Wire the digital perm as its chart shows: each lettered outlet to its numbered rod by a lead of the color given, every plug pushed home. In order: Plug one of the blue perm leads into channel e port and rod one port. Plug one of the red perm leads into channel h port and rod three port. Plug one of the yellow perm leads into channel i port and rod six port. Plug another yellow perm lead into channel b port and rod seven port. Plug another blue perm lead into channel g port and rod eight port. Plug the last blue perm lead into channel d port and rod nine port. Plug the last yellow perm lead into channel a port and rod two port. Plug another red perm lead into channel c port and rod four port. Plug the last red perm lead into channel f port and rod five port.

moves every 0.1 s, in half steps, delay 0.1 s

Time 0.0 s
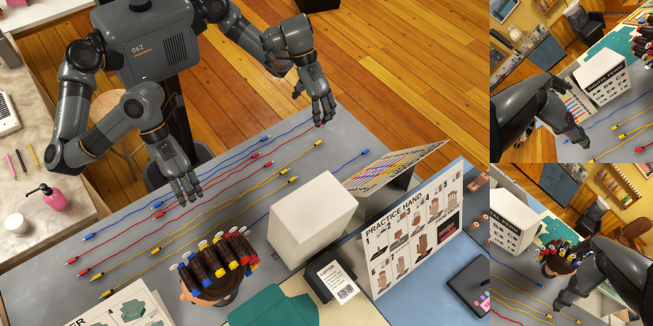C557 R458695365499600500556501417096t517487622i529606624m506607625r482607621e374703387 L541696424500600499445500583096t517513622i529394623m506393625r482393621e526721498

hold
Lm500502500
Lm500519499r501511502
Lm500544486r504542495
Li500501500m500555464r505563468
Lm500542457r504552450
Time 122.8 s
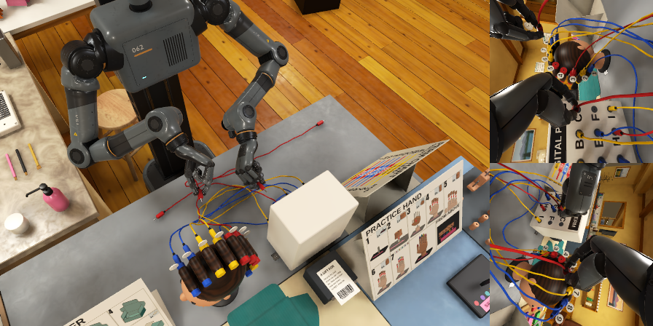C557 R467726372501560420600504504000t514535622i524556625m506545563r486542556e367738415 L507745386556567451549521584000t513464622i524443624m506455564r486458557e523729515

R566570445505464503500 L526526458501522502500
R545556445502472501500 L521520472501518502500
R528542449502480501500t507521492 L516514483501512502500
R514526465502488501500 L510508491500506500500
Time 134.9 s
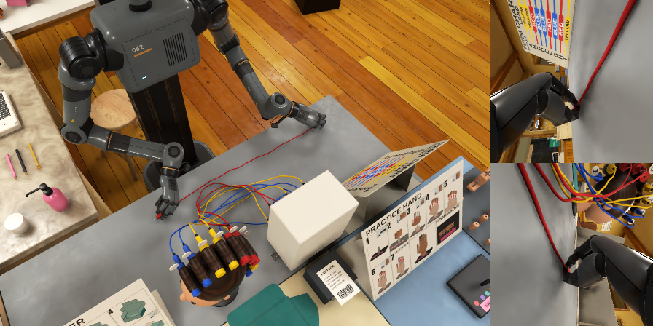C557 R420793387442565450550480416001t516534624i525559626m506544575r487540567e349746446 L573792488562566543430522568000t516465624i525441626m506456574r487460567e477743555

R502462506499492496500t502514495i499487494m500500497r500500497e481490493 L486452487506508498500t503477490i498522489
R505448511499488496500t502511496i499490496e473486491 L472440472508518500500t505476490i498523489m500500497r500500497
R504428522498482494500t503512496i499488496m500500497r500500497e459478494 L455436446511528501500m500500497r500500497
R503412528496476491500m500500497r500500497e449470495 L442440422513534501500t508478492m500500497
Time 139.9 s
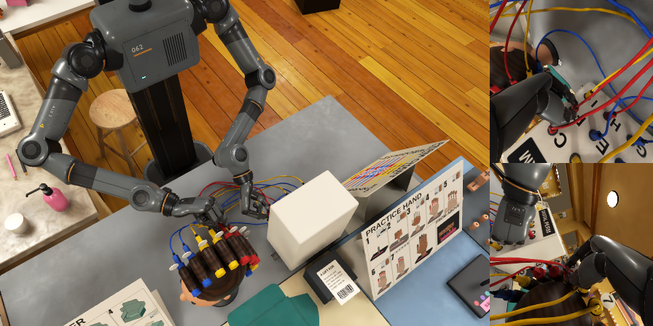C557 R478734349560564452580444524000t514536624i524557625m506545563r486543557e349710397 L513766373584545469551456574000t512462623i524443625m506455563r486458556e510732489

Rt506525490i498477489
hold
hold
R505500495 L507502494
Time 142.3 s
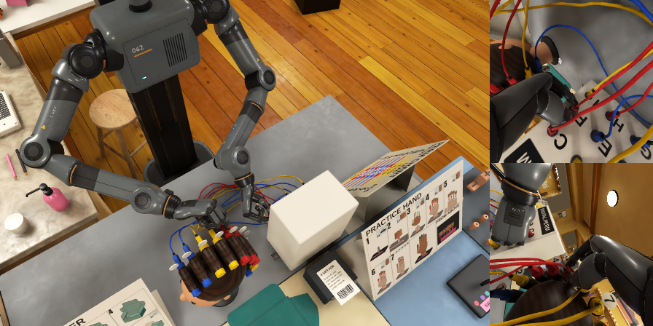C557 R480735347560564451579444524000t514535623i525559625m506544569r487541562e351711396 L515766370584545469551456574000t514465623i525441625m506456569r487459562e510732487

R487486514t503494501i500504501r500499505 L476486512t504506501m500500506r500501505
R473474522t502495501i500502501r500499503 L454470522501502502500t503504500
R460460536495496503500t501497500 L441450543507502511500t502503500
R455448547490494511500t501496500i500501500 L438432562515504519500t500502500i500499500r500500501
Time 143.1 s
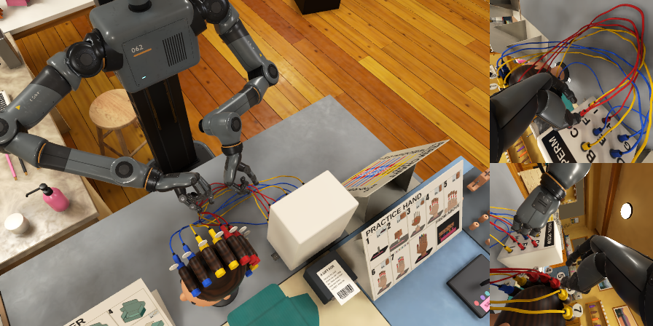C557 R467720360554567448584461537012t518526624i525566625m506544575r487540567e337688396 L499747390570565470565460565011t517473624i525435625m506456575r487460567e513732494

R436448538486500518500 L512458559460498529500
R433446536490510509500 L510462553458496528500
R443456534493512506500 L511466549460496527500
R455468524493508506500 L514470544463498524500
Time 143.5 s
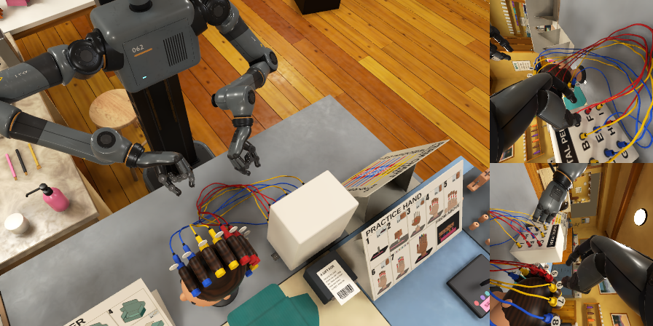C557 R453709368545567441589474538012t517526624i525566625m506544575r487540567e328665404 L501739401555568453569494572012t517474624i525434625m506456575r487460567e514737516

R471478516495504505500 L515472540470498520500
R480486511495502505500 L511474534478500518500
R487490507497500503500 L509482525489500511500
R491494504499498502500 L504490515493500506500
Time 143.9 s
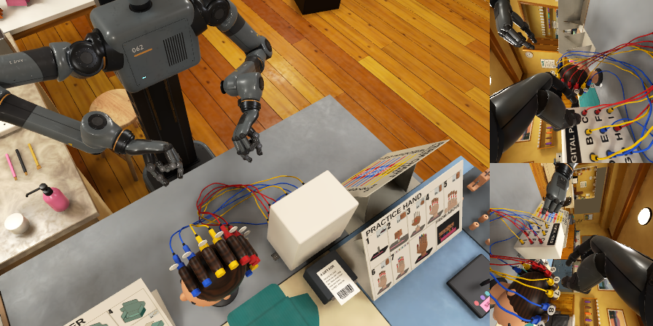C557 R447704371541566437591479537012t517526624i525566625m506544575r487540567e324655413 L503733409545566440568518571012t517474624i525434625m506456575r487460567e509738535

L502494508497500503500
R498498499 L501496504499500502500
hold
hold
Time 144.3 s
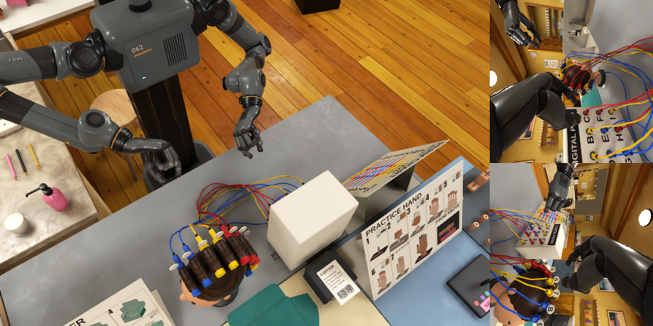C557 R446704371541566437591480537012t517526624i525566625m506544575r487540567e323654415 L504732411544565438568521570012t517474624i525434625m506456575r487460567e509737539

hold
hold
hold
hold
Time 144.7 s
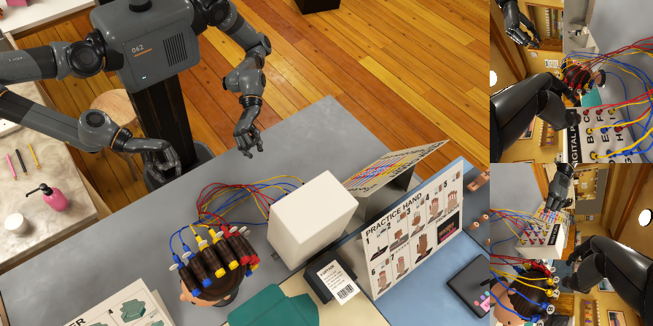C557 R446704371541566437591480537012t517526624i525566625m506544575r487540567e323653415 L504732411544565438568521571012t517474624i525434625m506456575r487460567e509737539

hold
hold
hold
hold
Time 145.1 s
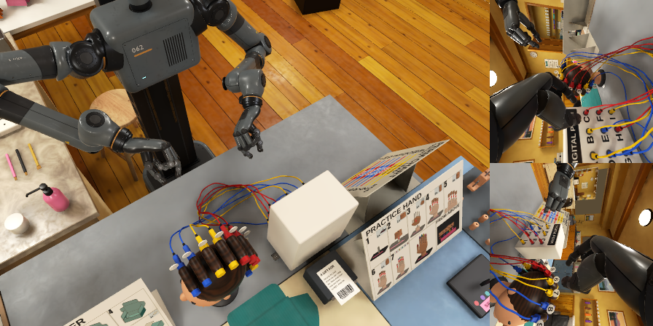C557 R446704371541566437591480537012t517526624i525566625m506544575r487540567e323653415 L504732411544565438568521571012t517474624i525434625m506456575r487460567e509737539

done
